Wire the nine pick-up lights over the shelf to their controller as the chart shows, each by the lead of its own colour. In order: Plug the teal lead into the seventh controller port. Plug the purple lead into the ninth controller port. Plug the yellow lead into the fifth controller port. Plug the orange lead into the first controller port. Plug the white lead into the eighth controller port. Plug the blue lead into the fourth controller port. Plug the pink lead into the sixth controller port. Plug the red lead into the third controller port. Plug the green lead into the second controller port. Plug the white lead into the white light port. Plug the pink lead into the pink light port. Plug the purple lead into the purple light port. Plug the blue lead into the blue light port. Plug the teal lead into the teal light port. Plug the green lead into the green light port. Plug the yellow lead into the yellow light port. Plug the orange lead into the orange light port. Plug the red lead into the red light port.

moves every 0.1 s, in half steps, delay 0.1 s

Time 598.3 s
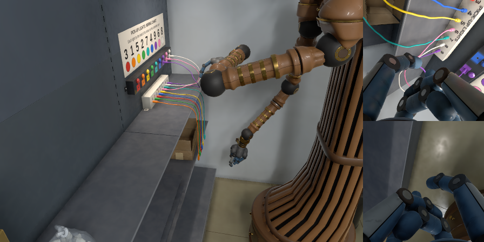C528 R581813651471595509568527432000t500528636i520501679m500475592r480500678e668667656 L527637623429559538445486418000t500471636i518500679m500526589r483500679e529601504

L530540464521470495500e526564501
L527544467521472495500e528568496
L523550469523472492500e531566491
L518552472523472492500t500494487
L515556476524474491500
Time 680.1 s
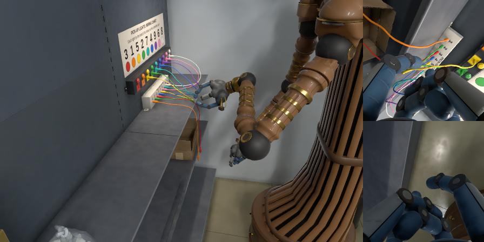C528 R581813651471595509568527432000t500527636i520501679m500476592r480500678e667667656 L515647576418545535453483413000t500472636i517500679m500525592r483500679e560638450

L531548491523472498500t500493487
Rt500507485 L527550493525474498500t500493486
L525552493526476495500
L520554495525476493500
L515554495526478491500t500494485
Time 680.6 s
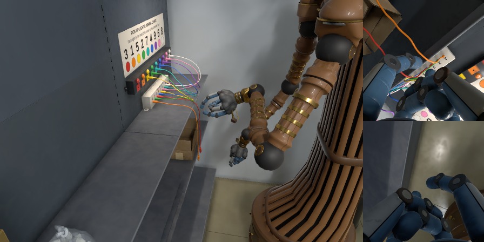C528 R581813651471595509568527432000t500528637i520501679m500475592r480500678e667667656 L523661573412540524477506403000t500472637i517500679m500525592r483500679e576654455

L511554494528480488500
Rt500507486 L507556495528482488500
L504556499529484486500
L501556497529486486500t500493486
L501556496529486486500
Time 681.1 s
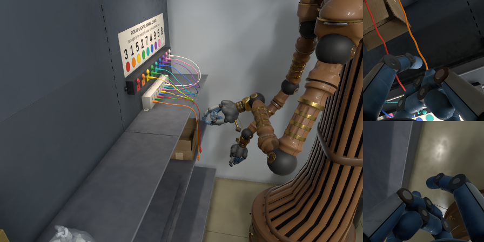C528 R581813651471595509568527432000t500528637i520501679m500476592r480500678e667667656 L525678573413546518500536407000t500473636i517500679m500525592r483500679e591662457

Rt500506485 L499556496531486485500
L499556498531486485500
L499556498528486484500
L501556497528488484500
L501556496529486486500
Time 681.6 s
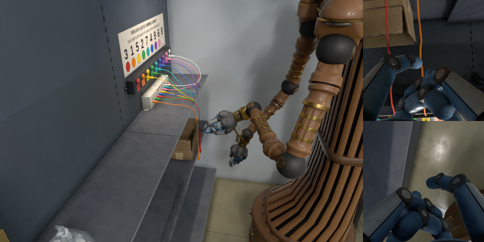C528 R581813651471595509568527432000t500527636i520501679m500475591r480500678e667667656 L525693572417552520517558420000t500472636i517500679m500525592r483500679e598665456

L499556496529486486500
Rt500507486 L499556496531486485500
L501556497531486485500e528506494
L501556497529488486500t500493487e528506496
L499556496529488486500t500493486
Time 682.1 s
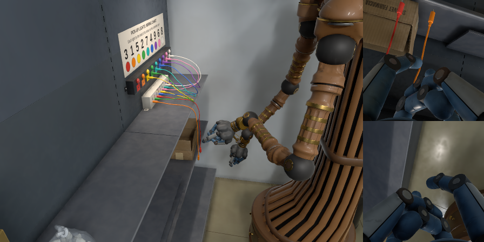C528 R581813651471595509568527432000t500528636i520501679m500475592r480500678e667667656 L525711572422558525538575446000t500472636i517500679m500525592r483500679e606667454

L498556494529486486500
L501550496527488486500
L501544497525490487500t500494485
L499534498519492489500
L502524499513494493500
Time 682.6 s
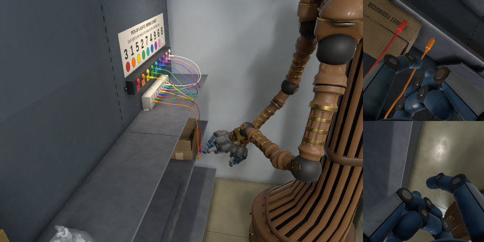C528 R581813651471595509568527432000t500527636i520501679m500476592r480500678e667667656 L524725572426561530553579469000t500472636i517500679m500525591r483500679e610668453

Rt500507486 L501512497
L502502499502500499500t500493486
hold
Rt500507485
L499500498
L486508503
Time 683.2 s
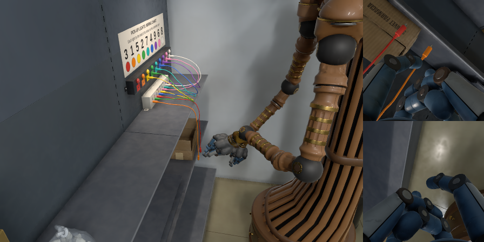C528 R581813651471595509568527432000t500528637i520501679m500475592r480500678e667667656 L524728572428561532556579475000t500472636i517500679m500525592r483500679e612668454

L473518507501500504500
L466526512e507512531
Rt500507486 L466526512501502502500e508512533
L474520509e503510527
L483514506
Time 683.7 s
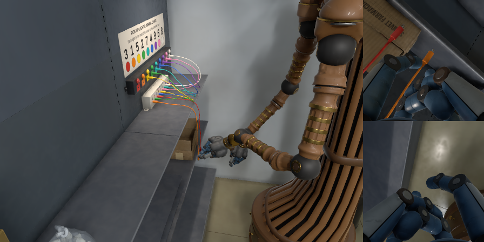C528 R581813651471595509568527432000t500528637i520501679m500476592r480500678e667667655 L517734575427560532555580475000t500472636i517500679m500525592r483500679e612670460

L492506501t500493487
Rt500506485 Lt500493486
hold
Lt500494485
Li491500497r508500498
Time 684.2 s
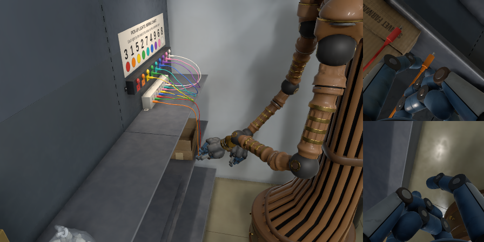C528 R581813651471595509568527432000t500527636i520501679m500475591r480500678e667667656 L514736576427560533554580475000t500472636i517500679m500525592r483500679e613671462

Lr509500497
Li490500497r510500497
Rt500507486 Li491499497r511499496
Lt500493486i490499496r511499495
Li488499494r513499492
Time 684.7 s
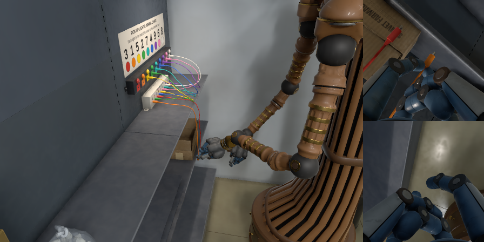C528 R581813651471595509568527432000t500528636i520501679m500475592r480500678e667667656 L514736576427560533554580475000t500473636i510500678m500525592r490500678e613671462

Li485500491r515500491
hold
Li485501491r515501491
hold
hold
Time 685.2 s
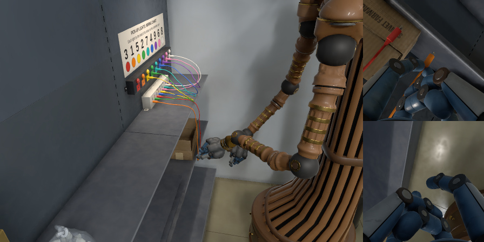C528 R581813651471595509568527432000t500527636i520501679m500476592r480500678e667667656 L514736576427560533554580475000t500472636i510500678m500525592r490500678e613671462

hold
Rt500507486 L517482494
L533460486496502501500
L533436484491510503500
Rt500507485 L526418489484518503500
L517408494478522504500
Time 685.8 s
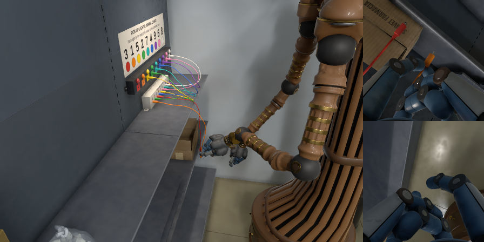C528 R581813651471595509568527432000t500528637i520501679m500475592r480500678e667667656 L520725573428560534552580469000t500472636i510500678m500524592r490500678e608667452

L508402499473524503500e451474475
L504400501473526503500e447474483
L506400500474528505500e441472485
Rt500507486 L506400500474526505500
L504402501474526505500
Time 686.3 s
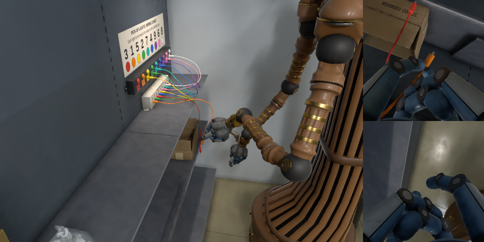C528 R581813651471595509568527432000t500528636i520501679m500476592r480500678e667667655 L523702573433565535539572442000t500472636i510500678m500525592r490500678e596661447

L504406501475526507500
L503412501475526507500
Rt500506485 L500418500475526507500
L497422499476526509500
L496428499476528511500
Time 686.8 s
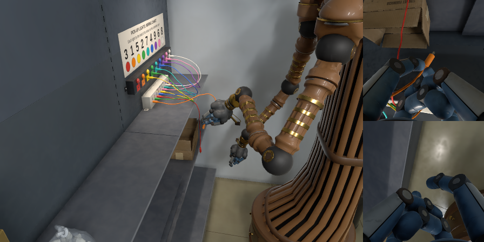C528 R581813651471595509568527432000t500528637i520501679m500476592r480500678e667667656 L524677573438570535518556419000t500472636i510500678m500524592r490500678e577651448

L496434499476528511500
L493440498476526511500
L491446499477526512500
Rt500507486 L491452499479526512500
L490456497479526512500
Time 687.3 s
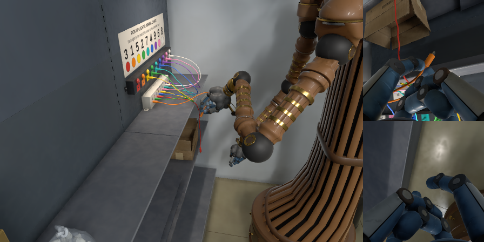C528 R581813651471595509568527432000t500527636i520501679m500475592r480500678e667667656 L522660573439571535489536407000t500472636i510500678m500524592r490500678e559636448

L489458498479526514500
L489456498479528514500e454428491
L489456498479528512500e456424490
L490458497479526512500e461428493
L489458498479526514500e466428493
